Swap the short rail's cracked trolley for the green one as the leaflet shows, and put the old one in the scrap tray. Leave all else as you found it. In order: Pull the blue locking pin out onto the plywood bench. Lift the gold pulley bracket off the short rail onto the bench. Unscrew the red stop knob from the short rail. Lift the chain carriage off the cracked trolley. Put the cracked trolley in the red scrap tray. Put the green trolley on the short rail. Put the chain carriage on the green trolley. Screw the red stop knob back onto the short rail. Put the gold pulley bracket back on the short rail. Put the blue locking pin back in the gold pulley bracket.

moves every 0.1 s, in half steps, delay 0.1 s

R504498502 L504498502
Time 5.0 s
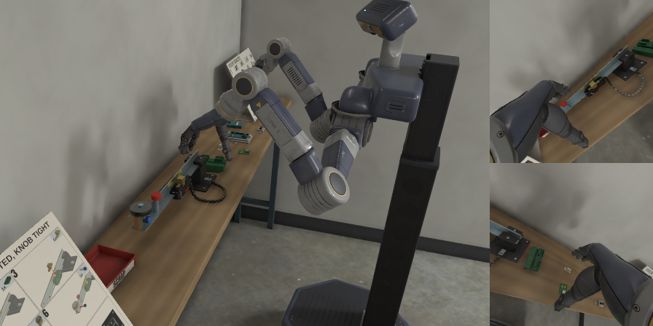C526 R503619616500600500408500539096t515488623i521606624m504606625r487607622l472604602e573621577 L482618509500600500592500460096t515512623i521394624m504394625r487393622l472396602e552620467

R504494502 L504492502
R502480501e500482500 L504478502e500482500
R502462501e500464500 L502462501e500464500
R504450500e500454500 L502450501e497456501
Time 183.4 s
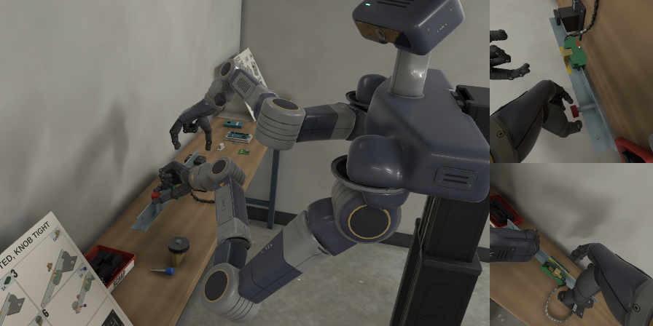C526 R468624532500600500400500507071t515504625i524590625m507590625r490540566l479539560e523579463 L449647499414550488514500401025t515481625i515425626m506457574r490460566l479461560e502644406

Li500506500
Lt500495500i500506500
Lt500495500i500506500
Lt500495500i500506500
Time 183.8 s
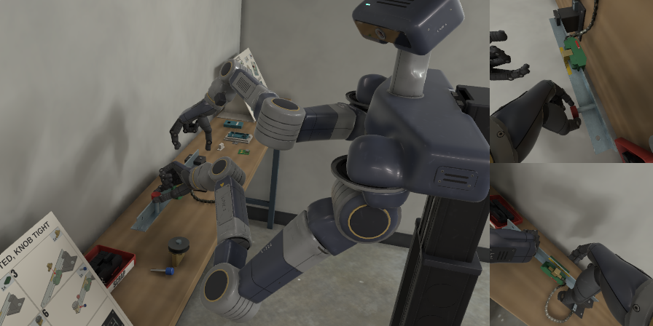C526 R468624532500600500400500507071t515504625i524590625m507590625r490540566l479539560e523579463 L449647499414550488514500401014t515474625i515434626m507457574r490460566l479461560e502644407

Lt500500499i501506500
Lt500490497i501510497r500500499l500500499
Lt502474491i504525490m500500497r500500497l500500497
L501498498t505460482i507536480
L502498496500508500500t505457480i508538478m500500497r500500497l501500497
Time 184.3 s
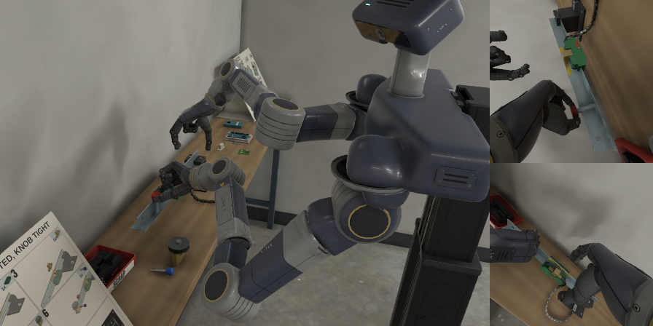C526 R468624532500600500400500507071t515504625i524590625m507590625r490540566l479539560e523579463 L449647499414550488514500401011t515473624i515437626m507457574r490460565l479461559e502644407

L504498497500520500500t505458480i508539478m500500497r500500497l501499498
L505498496500530500500m500500497l501499498
L503498495500534500500m500500497r500500497l500500498
L502500496500534500500i508540477m500500497l500500498
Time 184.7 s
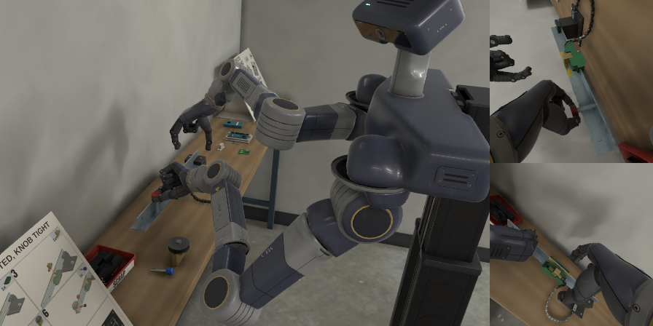C526 R468624532500600500400500507071t515504625i524590625m507590625r490540566l479539560e523579463 L449647499413550499501500400010t516471624i515437626m507456569r490460561l479460555e502644401

L501500498500534500500t503461481m500500497r500499497l500500498
L502500501500536500500i509542476m500500497l500499498
L502500501500536500500t502463483m500500497r500499498l500499498
L497502501500536500500
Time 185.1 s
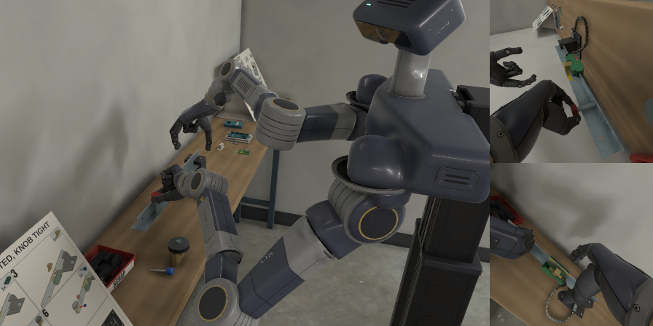C526 R468624532500600500400500507071t515504625i524590625m507590625r490540566l479539560e523579463 L449647498416550520477499403009t518470623i515436626m507456566r490460558l479460553e499639391

L497502501501536498500t501462482m500499498r500499499l500499499
L497504501501534498500
L492504502500532500500e470424475
L490504502498532499500t500462482r499499499l500500499e483454489
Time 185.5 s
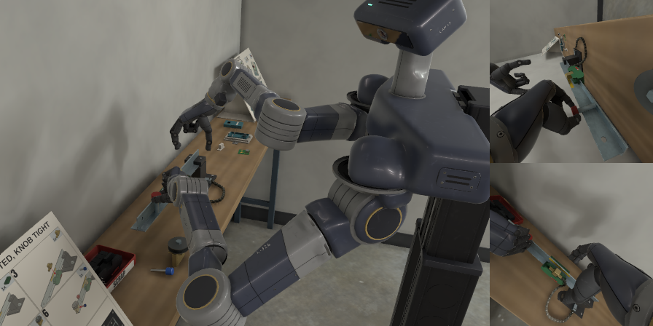C526 R469624532500600500400500507071t515504625i524590625m507590625r490540566l479539560e523579463 L450647498423550540453500412008t518469623i515437625m507455563r490459557l478458551e493625381

L486502504500532500500e495490502
L487502507502528501500e503520511
L491502509502518501500t502462481i508539478r500499499
hold
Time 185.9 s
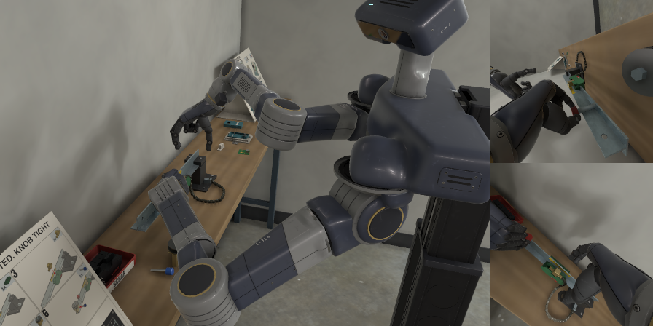C526 R469624532500600500400500507071t515504625i524590625m507590625r490540566l479539560e523579464 L450647497435550557434500425007t518468623i515439625m507455563r490458556l478458551e492621378

Lt502465483i508535481r500499500
L491502513t501470487i506531485l501500501
L500500504t500475490i505527488m500500501r500500501
L500500504500500500500t499480493i504522492m500500502r500501502l501501502
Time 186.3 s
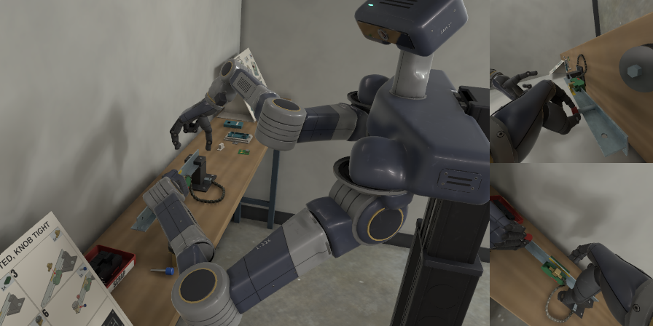C526 R469624532500600500400500507071t515504625i524590625m507590625r490540566l479539560e522579464 L450647497436550558433500426006t519468623i516439625m507455563r490457556l478458551e492621378

Lt498486496i503515495m500500503r500501502
Lt497491498i501509498m500501503r500501502l500501502
Lt497497499i500503499m500501503r500501503l500501502
L501500503t497496499m499501503r500501503l500501503
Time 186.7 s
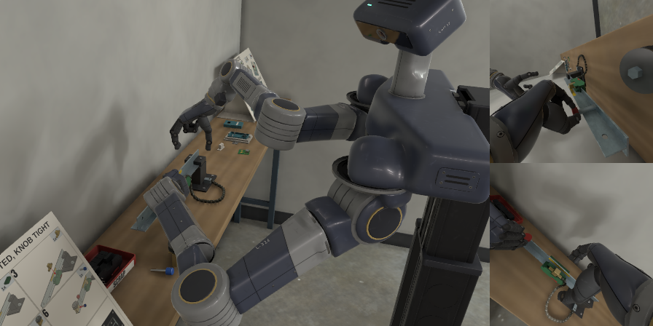C526 R469624532500600500400500507071t515504625i524590625m507590625r490540566l479539560e523579464 L451646497436550558433500426005t519468623i516440625m507456566r490458559l478459553e492621378

Lm499500503r500501503
Lm500500503l501500502
hold
L504498502
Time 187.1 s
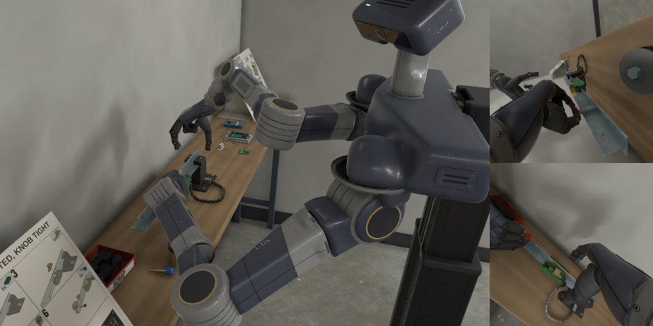C526 R468624532500600500400500507071t515504625i524590625m507590625r490540566l479539560e523579463 L451646496436550558433500426006t518468623i516439625m506457569r490459562l478460556e493622377

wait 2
Lt499495499i500505499r500500501
Ll500500501
Lt500498500i500502500
Lt500500499i501500500r500500499l500500499
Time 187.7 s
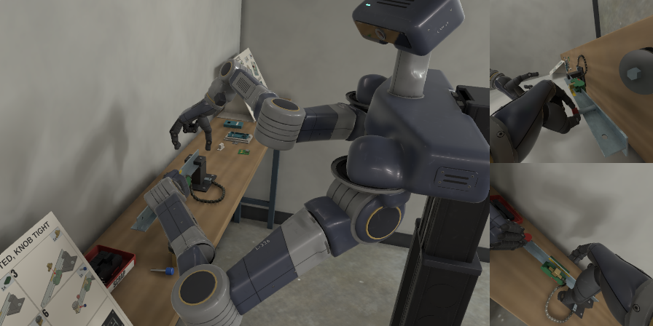C526 R468624532500600500400500507071t515504625i524590625m507590625r490540566l479539560e523579463 L451646496436550558433500426006t518469624i516439625m507457570r490459563l478460557e493622377

Lt500502500i500498500r500500499l500500499
Lt500503500i500497500
Lt500504500i500496500
L502500501t499509500i500490500m500500501r500500501l501500501
Lt497510500i499490500m500500502r500500502l500500502
Lt498507501i499492500l501501502
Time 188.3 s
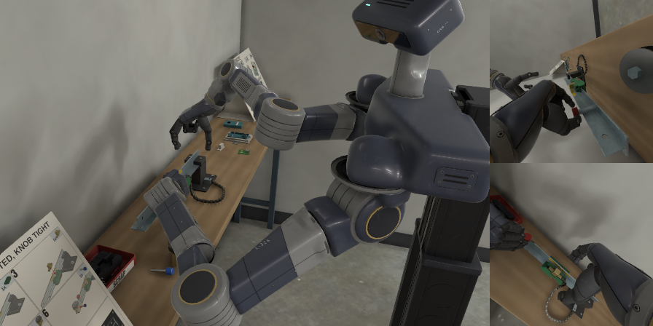C526 R468624532500600500400500507071t515504625i524590625m507590625r490540566l479539560e523579463 L451646497436550558433500426016t518475624i516432625m507457571r490459563l479460557e493622377

Lt498504501i499496500m500500502r500500502l500500502
Lm499500502r500500502
Li500499500l500500501
hold
hold
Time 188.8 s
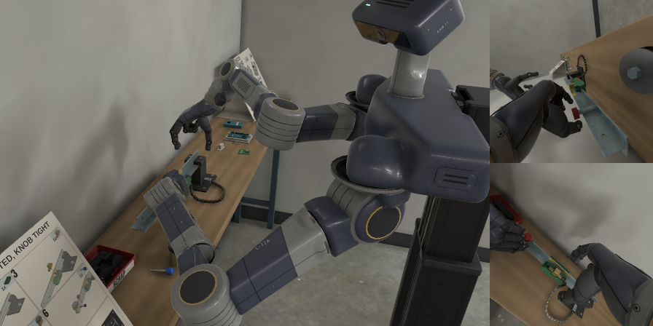C526 R468624532500600500400500507071t515504625i524590625m507590625r490540566l479539560e523579463 L451646496436550558433500426025t515481625i515426625m506457574r490459566l478461559e493622377

hold
L495502509500486500500
L489504517499472502500
L494502515499470502500e477458513
L503498511500474500500e497508514
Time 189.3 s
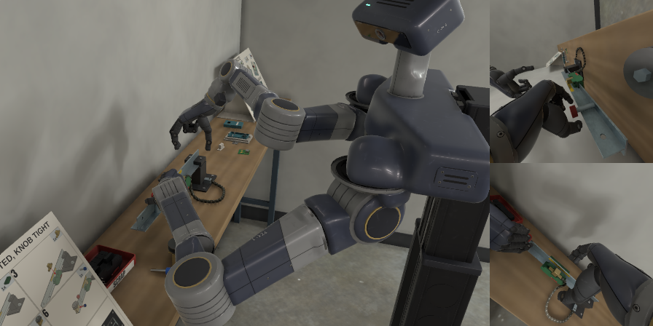C526 R468624532500600500400500507071t515504625i524590625m507590625r490540566l479539560e523579463 L449647498429550549443499418026t515481625i515426625m506457574r490459566l478461559e490617378

L508496506501472498500
L506496506502468501500
L503498504501466503500
L503498504499466502500
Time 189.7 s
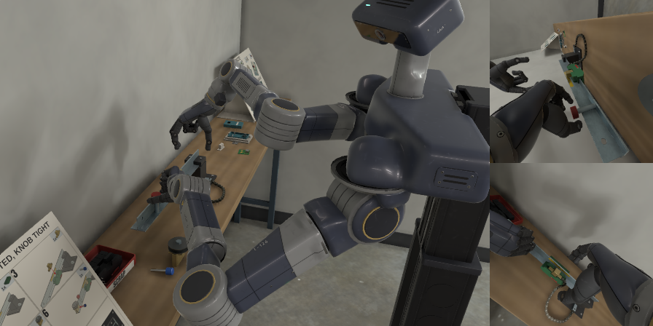C526 R468624532500600500400500507071t515504625i524590625m507590625r490540566l479539560e523579463 L449647499420550533462500407025t515481625i515426625m506457574r490459566l478461559e493626382

L500498504500466500500
L502498505500468500500
L503500504499468502500
L503498504499468502500
